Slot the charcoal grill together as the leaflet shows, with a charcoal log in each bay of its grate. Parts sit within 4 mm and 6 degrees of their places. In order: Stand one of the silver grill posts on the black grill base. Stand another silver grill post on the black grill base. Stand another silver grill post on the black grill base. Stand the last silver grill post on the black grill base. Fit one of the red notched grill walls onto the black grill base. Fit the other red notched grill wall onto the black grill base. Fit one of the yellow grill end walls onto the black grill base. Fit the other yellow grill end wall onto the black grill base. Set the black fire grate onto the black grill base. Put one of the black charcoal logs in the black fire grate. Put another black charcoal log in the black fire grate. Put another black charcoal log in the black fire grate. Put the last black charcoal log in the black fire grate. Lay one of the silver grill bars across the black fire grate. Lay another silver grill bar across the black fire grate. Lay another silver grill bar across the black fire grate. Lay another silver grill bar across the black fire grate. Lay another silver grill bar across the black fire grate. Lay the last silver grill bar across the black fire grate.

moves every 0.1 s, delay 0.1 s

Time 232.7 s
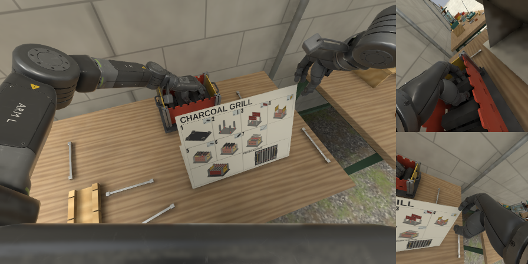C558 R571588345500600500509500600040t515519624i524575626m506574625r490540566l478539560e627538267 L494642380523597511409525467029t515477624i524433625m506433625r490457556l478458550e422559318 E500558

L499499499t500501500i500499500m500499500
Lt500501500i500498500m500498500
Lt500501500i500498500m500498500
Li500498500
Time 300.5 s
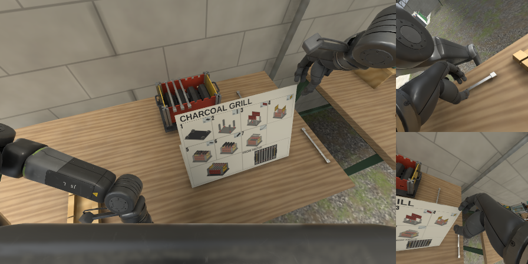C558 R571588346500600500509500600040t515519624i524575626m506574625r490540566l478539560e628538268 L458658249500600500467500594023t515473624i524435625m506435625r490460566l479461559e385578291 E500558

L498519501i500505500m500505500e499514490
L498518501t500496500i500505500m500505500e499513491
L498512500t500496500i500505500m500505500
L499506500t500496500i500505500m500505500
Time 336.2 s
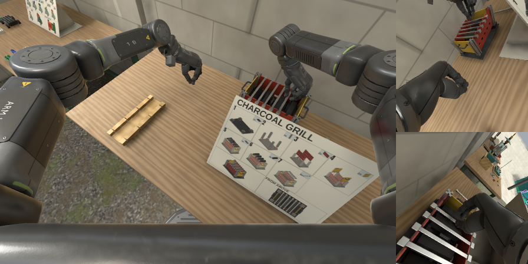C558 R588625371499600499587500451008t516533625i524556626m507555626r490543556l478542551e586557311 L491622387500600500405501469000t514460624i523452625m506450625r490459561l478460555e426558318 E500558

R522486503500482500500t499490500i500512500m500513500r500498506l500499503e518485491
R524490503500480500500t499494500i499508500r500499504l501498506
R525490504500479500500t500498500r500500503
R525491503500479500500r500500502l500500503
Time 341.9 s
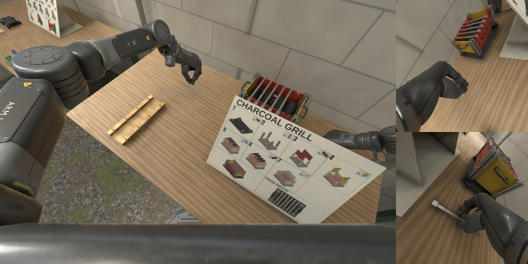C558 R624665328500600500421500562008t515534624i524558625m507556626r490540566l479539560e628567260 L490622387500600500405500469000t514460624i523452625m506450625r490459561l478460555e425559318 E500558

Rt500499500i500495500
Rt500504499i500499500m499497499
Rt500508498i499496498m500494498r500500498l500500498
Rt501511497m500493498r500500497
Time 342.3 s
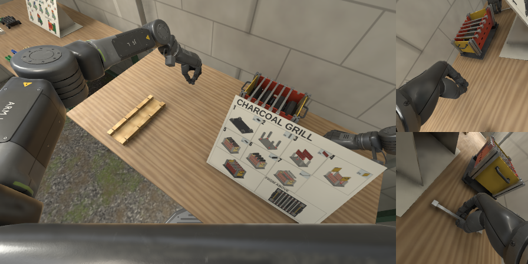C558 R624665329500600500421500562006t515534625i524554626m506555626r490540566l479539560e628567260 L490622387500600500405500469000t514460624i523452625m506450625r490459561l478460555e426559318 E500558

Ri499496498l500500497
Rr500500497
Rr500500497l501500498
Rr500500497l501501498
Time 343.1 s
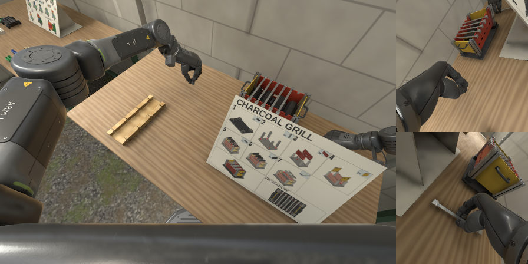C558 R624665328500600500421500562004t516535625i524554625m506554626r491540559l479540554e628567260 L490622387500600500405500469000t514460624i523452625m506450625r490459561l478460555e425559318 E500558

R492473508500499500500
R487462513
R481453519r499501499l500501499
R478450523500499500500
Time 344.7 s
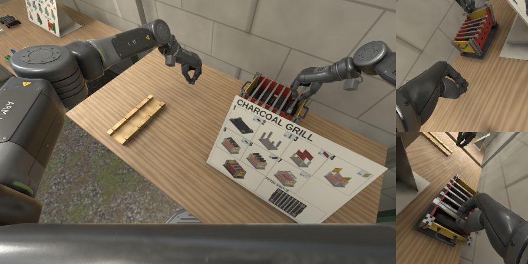C558 R590624366500600500419500558004t516535625i524554625m506554626r490543556l478542551e621559279 L490622387500600500405500469000t514460624i523452625m506450625r490459561l478460555e425558318 E500558

R498508499
R499504499
R499501499
hold
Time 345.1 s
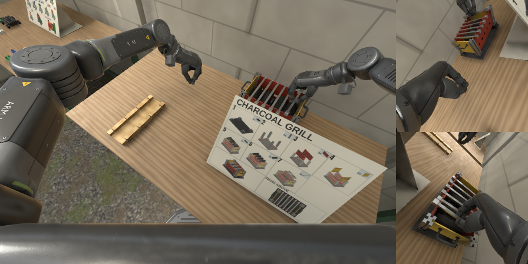C558 R590627367500600500419500558004t516535625i524554625m507554626r490543556l478542551e620560281 L490622387500600500405500469000t514460624i523452625m506450625r490459561l478460555e425558318 E500558

hold
R499498499
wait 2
R499498499501498499500
R499498499502497498500
R499498500503497498500
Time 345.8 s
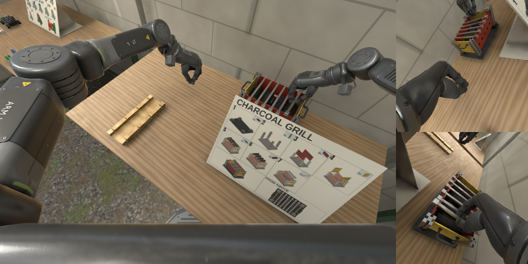C558 R590628367501600501418500557004t516535625i524554625m507554626r490543556l478542551e620561281 L490622387500600500405500469000t514460624i523452625m506450625r490459561l478460555e425558318 E500558

R499498499503498498500
R499498499
hold
Rm499493496
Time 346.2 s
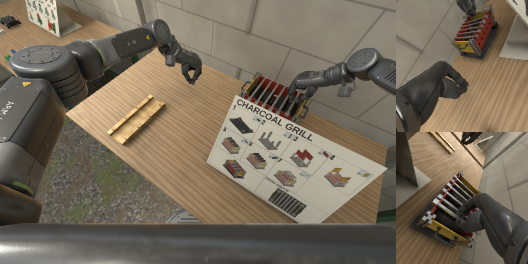C558 R590628367503600504416500555004t516535625i524554625m507553626r490543556l478542551e621561280 L490622387500600500405500469000t514460624i523452625m506450625r490459561l478460555e425558318 E500558

hold
hold
R498499499
R498500499
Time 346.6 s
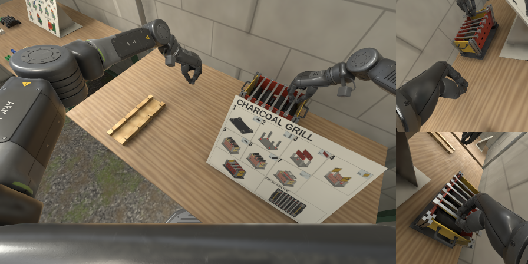C558 R590628367503600504416500555004t516535625i524555625m507553625r490543556l478542551e621561280 L490622387500600500405500469000t514460624i523452625m506450625r490459561l478460555e425558318 E500558

R498503499499499501500
R499506499
R499508499500500500500
R500507499
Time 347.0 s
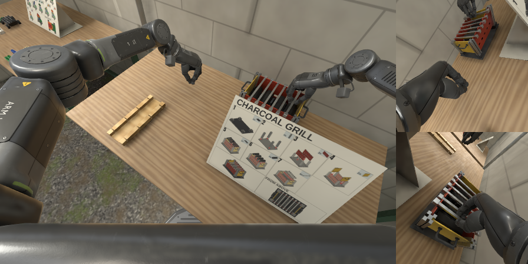C558 R590630367502600503416500554004t516535625i524554625m507553625r490543556l478542551e620562281 L490622387500600500405500469000t514460624i523452625m506450625r490459561l478460555e425558318 E500558

R499504499
R499502498
hold
hold
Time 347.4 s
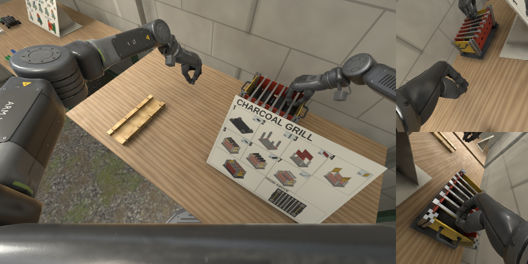C558 R590632367502600503416500555004t516535625i524554625m507553625r490543556l478542551e620563281 L490622387500600500405500469000t514460624i523452625m506450625r490459561l478460555e425558318 E500558

R499498499
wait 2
R499497499t500505499i500498500m499497499 Lt500498499i501495501m500499500
R499496499t500501500i500499500m500499500 Lt500509500i502486502m500488501r500500502l501500501
R499492499t500499500i500501500m500501500 Lt500520500i502477502m501479501r500499503l501500503
R498486498t500499499i500502499m500502499 Lt500523500i500479499m500477500r499500504l500501504
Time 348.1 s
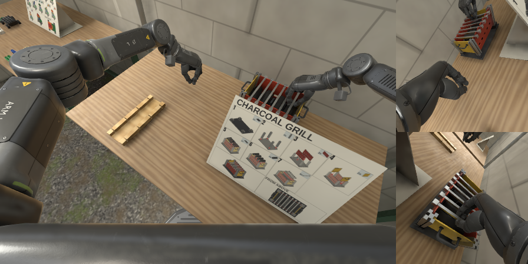C558 R590632367502600503416500555005t516534625i524555626m507554626r490543556l478542551e620563281 L490622387500600500405500469004t514463624i524445627m506444625r490459562l479460556e425558318 E500558

R497474497t500498499i500503499m500502499e503488499 Li500482499m500483500r500500502l500501502
R496462495499500500500t500495500i500507500m500509500r500499502l500499501e505482496 Lt501508500i499490499r500500502l500500502
R494451491t499490500i500512500m500513500r500498506l501498505e508479491 Lt501502500m500497500r500501501
R491447487498500501500t499486500i500516500m500517500r500499504l500499503e508481490
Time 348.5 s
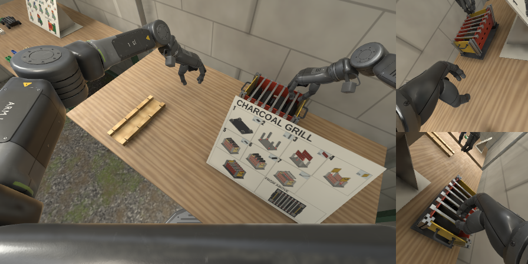C558 R589621366502600503416500555014t516531624i524560625m507559625r490542557l478541552e621559279 L490622387500600500405501469045t514483624i524424626m506423625r490459565l479461559e425559318 E500558

R489445484t499487500i500515500m500515500r500497504l501498505e508482488
R487448482498500501500t500492500r500498504l500499504e507483488
R487459483
R489470486
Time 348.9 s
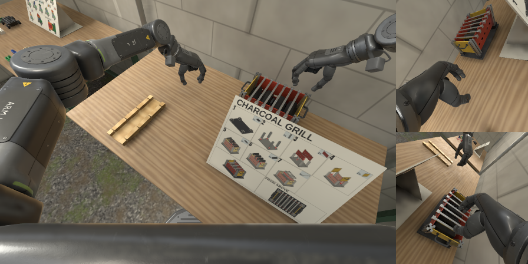C558 R585601360501600501416500555044t515517624i524576625m507576625r490539563l478539558e625551275 L490622387500600500405500469045t515483624i524423626m506423625r490460566l479461560e425558318 E500558

R493481491499500501500r500500502l501500501
R496490495
Rr500501501
Rr500501501
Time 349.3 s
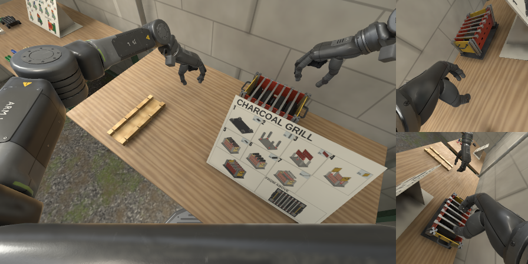C558 R583594357500600500416500555045t515516624i524577625m507577625r490539565l479539559e626549272 L490622387500600500405500469045t515483624i524423626m506423625r490460566l479461560e425559318 E500558

hold
hold
hold
hold
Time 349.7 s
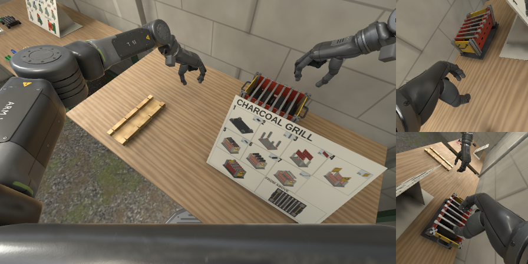C558 R583594357500600500416500555045t515516624i524577625m507577625r490540566l479539559e626549272 L490622387500600500405500469045t515483624i524423626m506423625r490460566l479461560e425559318 E500558

hold
hold
hold
hold
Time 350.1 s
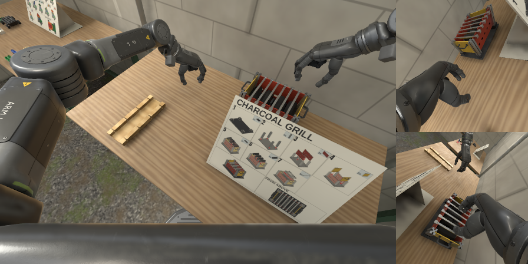C558 R583594357500600500416500555045t515516624i524577625m507577625r490540566l479539559e626549272 L490622387500600500405500469045t515483624i524423626m506423625r490460566l479461560e425559318 E500558

done
